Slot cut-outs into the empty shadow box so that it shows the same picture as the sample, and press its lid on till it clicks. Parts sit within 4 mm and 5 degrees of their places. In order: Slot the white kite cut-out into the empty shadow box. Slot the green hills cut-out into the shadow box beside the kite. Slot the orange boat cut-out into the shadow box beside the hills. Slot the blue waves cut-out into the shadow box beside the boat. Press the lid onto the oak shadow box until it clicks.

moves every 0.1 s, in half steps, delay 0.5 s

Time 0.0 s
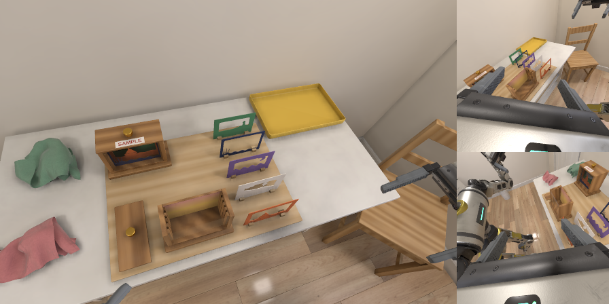C557 R584592278418553477477507597110e667619266 L490592245547536580574534441110e442640191

hold
B505500503
B516500511
B531501522
B545501531
L496502503 B554502537
B557502539
R497500501 B555502538
B547501533
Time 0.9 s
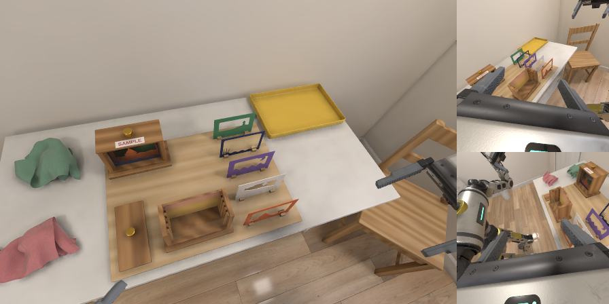C557 R581591282419553475475506597110e665619270 L488592246546536581575534443110e441640192

B535501525
B520501514
R505498496 L504498497
hold
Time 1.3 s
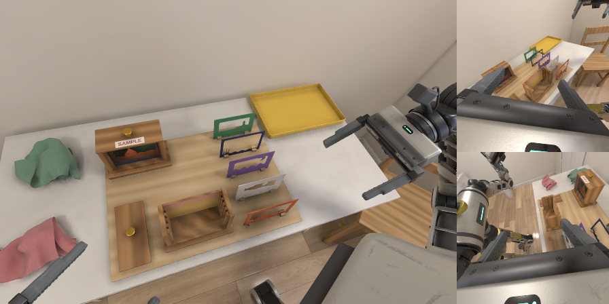C557 R561592305422553466464507593110e648619300 L472592259536536586581534452110e433640199

hold
hold
hold
hold
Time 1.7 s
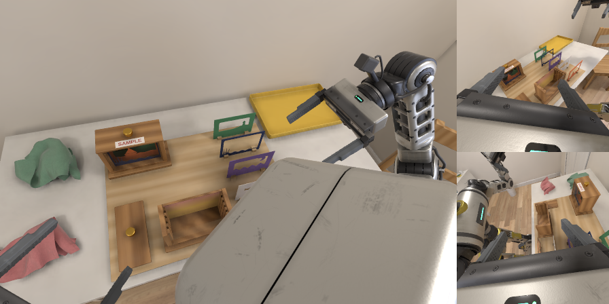C557 R548592317425553461458507591110e632619321 L462592266531536588584534457110e426640203

hold
Le498492470
Le497484440
Le499478428
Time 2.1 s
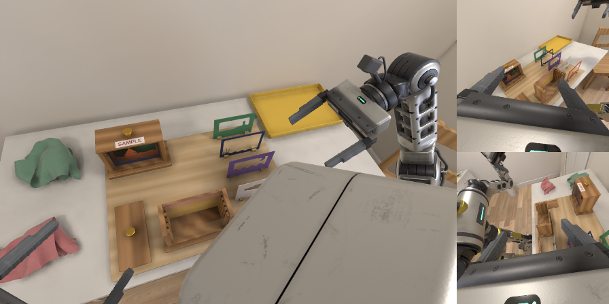C557 R549592316424553462459507591110e633619320 L463592265531536588583534457110e426640203

Le500476430
Le503474434
Le506472440
Le507472447
Le509474453
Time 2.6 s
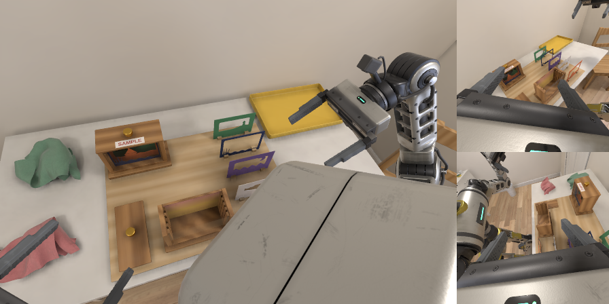C557 R549592316424553462459507591110e633619320 L463592265531536588583534457110e426639197

Le508476459
Le506482471
hold
hold
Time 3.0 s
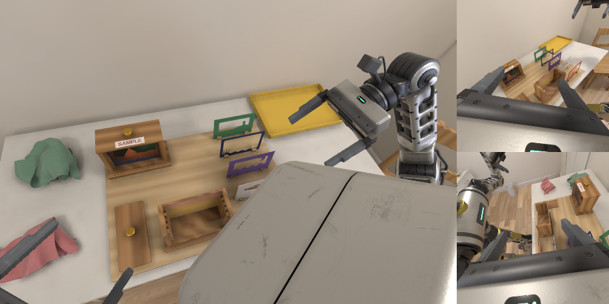C557 R549592317424553462459507591110e633619321 L463592265531536588583534457110e426633183

R499504502500500500460 L496502503501498498463
R492518511500502500460 L483514516501494494500
R484538523502504501460 L467528533502488488460
R473558534502506501460 L451546551503482481477
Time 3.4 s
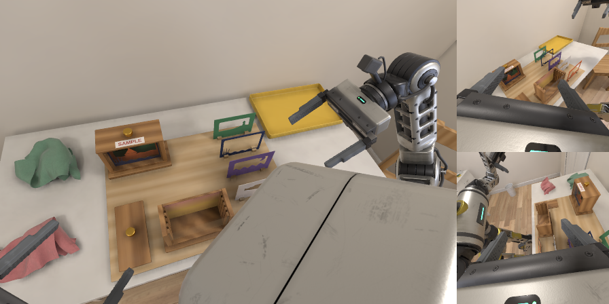C557 R549592316424553462459507591110e633619321 L463592265531536588583534456110e428628174

R470574541503508499464 L442558560505478478500
R471586543505508498500 L441570562503476477500
R475590539507508499500 L444578559502476479500e521530491
R481590533506508497500 L455586556501478480500
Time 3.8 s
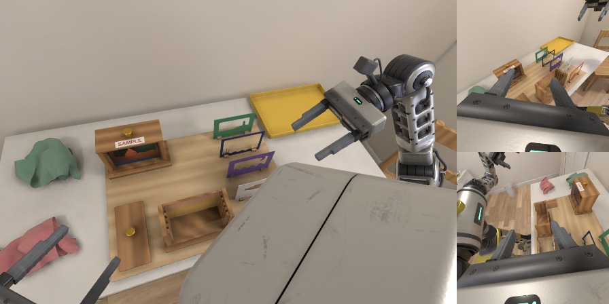C557 R548594318424553463460507591062e633620320 L461594268530535589586532459059e429629174

R486584527506506497500 L466594552501478485500
R491566518506504497500 L479600548500480487500
R496546512505504498500 L491602543500484487500
R499524506 L504602536499486488500
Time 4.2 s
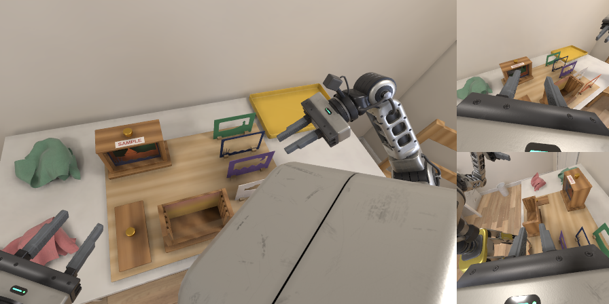C557 R542611327422554468464504593026e634625318 L449607280520528594595518474050e432637174

R498508504 L513596532499488493500
L515574524498490495500
R500500500 L511550517500494496500
L507526508
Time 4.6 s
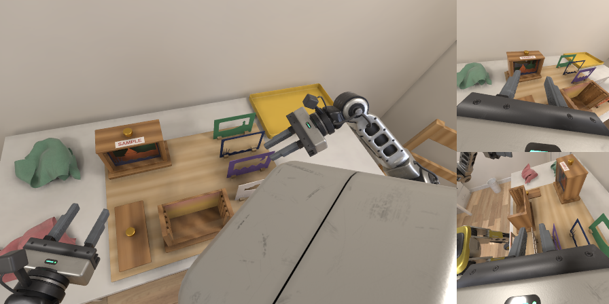C557 R539627331422557473468501595026e637630314 L443627291510526596599507488050e436644173

L503510504
L500502500
hold
hold
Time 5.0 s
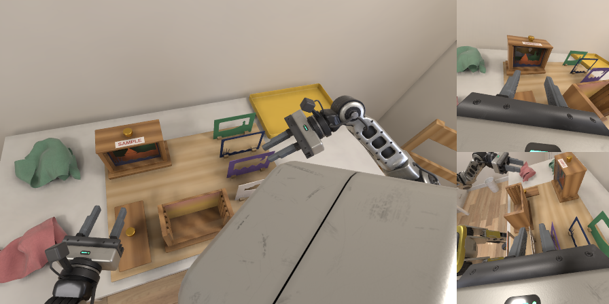C557 R539629332422557474469500595026e637630313 L445645297503526597600500496050e445657177

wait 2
R504520488501500498500 L501516494491494500500
R507544479502500496500 L504532488483490498500
R509568473 L509548482477486497500
R508576475501500498500 L511560479471484499500
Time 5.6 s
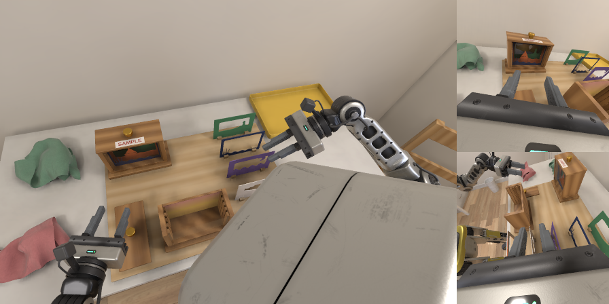C557 R539629332422557474469500595026e637630313 L446648298503525597600500497050e447659177

R506566480 L512564477470482498500
R503548490 L512560477470482498500
R502526496 L507548481476486499500
R501510498 L504530488483490498500
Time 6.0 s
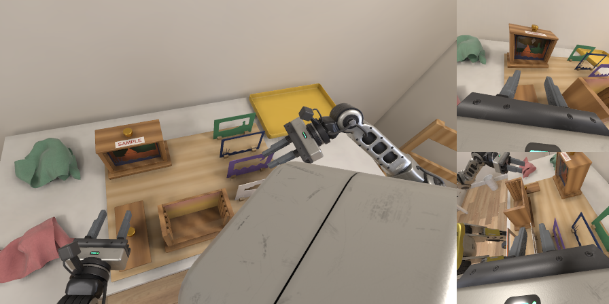C557 R540635329423559475469500595026e640630311 L446652296499533594600499502050e449661178

R500502500 L504516493
L502506496
hold
L500500500499500502500
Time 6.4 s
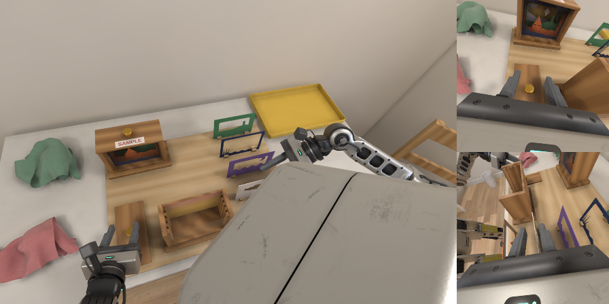C557 R541648326423559475469500595026e645630305 L449665291488553584599500515050e455666179

hold
hold
R500516500
R500530500
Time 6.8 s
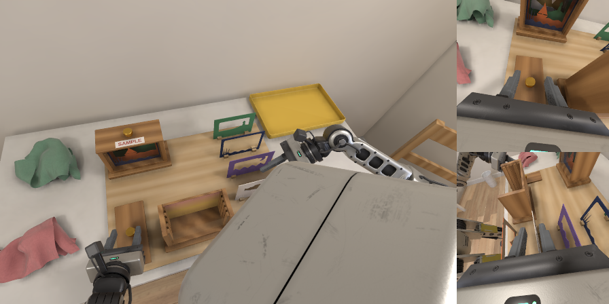C557 R541648326423559475469500595026e645630305 L449668290486557581598499518050e456667180

R500536500
R500532500
R500520500
hold
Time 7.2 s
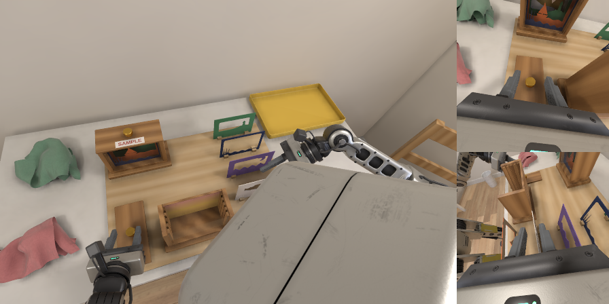C557 R541648326423559475469500595026e645630305 L449668290485557581598500518050e456667180

hold
R500498500501500498474
hold
hold
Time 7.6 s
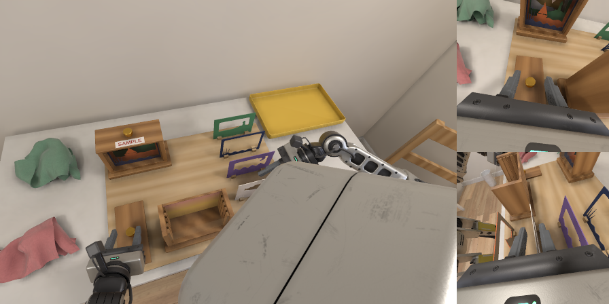C557 R541656326423559475469500595026e645633303 L449668290485557581598500518050e456667180

hold
hold
hold
R500482500
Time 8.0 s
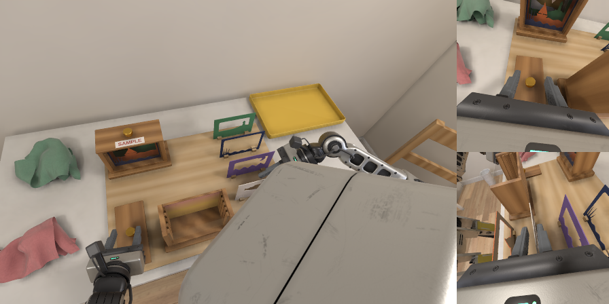C557 R541656326424560475469499595003e645633303 L449668290485557581598500518050e456667180

R499460502
R494436511
R490420520
R486408527
R483402529
R480400526
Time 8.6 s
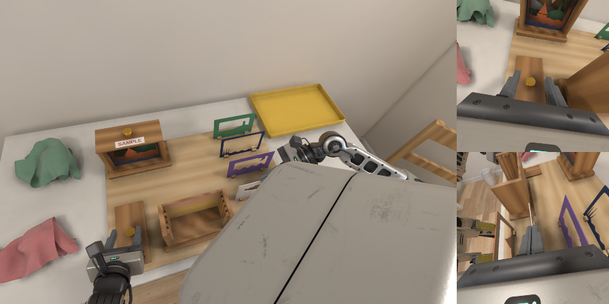C557 R541654326424560475469500595000e645632304 L449668290485557581598500518050e456667180

R475404518499500502500
R453424496
R429450467
R417474448
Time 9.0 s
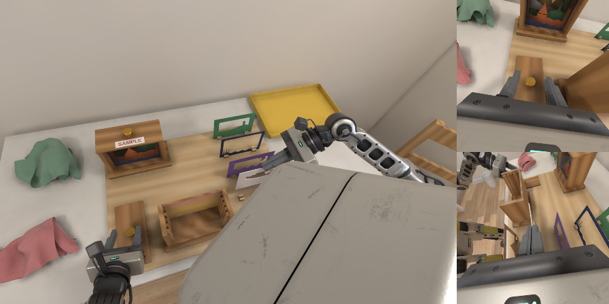C557 R540641329424560475469499595000e640631310 L449668290485557581598500518050e456667180

R414490439500500500500
R416498436
R414500435
R416500436
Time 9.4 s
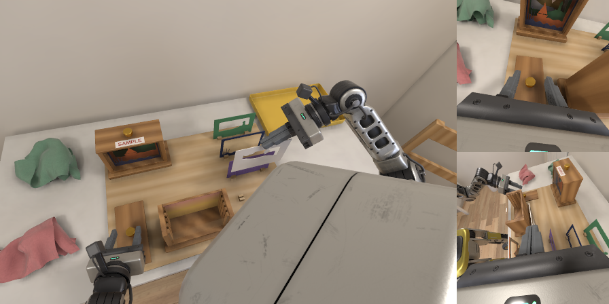C557 R533619332424559475469500595000e627629322 L449668290485557581598500518050e456667180

R417500439
R427500446
R438504454
R463514472
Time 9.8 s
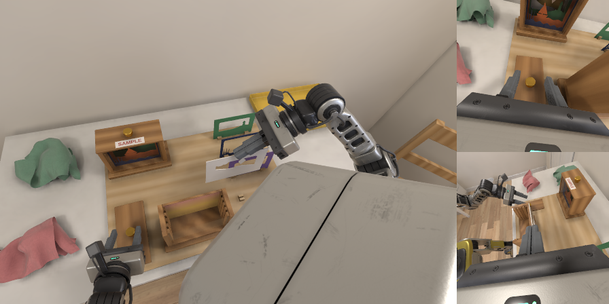C557 R515616320424560475469500595000e611629329 L449668290485557581598500518050e456667180

R484520487
R496516495
R498508499
hold
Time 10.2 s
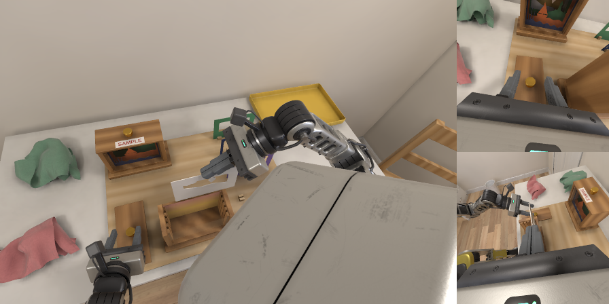C557 R497616307424560475469500595000e594628333 L449668290485557581598500518050e456667180

hold
R500500500
hold
hold
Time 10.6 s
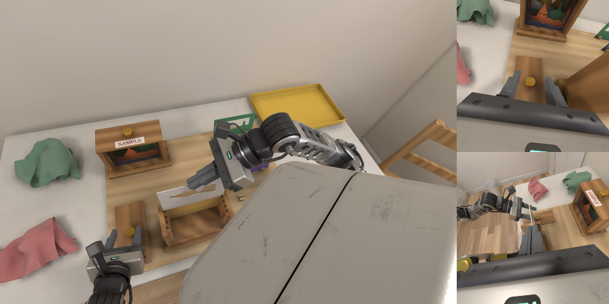C557 R492619303424560475469500595000e589630333 L449668290485557581598500518050e456667180

R501502503
R501506503
R501514503
R500524500
R500538500
R500554500
R500572500
